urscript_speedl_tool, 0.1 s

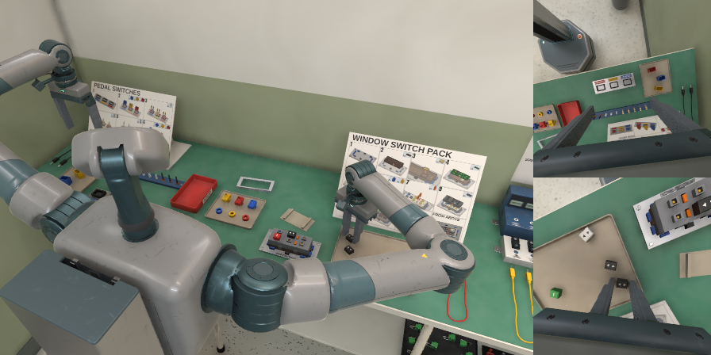R 250 966 850, 0 100 0, -61 0 79, 34. L -625 692 1097, 0 100 0, -91 0 42, 128. Base. Camera 992, -2 64 77, 100 3 0

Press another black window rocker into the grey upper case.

speedl(in_tool([0.000, 0.000, 0.000, 0.00, 0.00, 0.00]), a=5) # right
rq_move(188) # right
speedl(in_tool([0.000, 0.000, 0.000, 0.00, 0.00, 0.00]), a=5) # left
rq_move(0) # left
set_base([0.000, 0.000, 0.00])
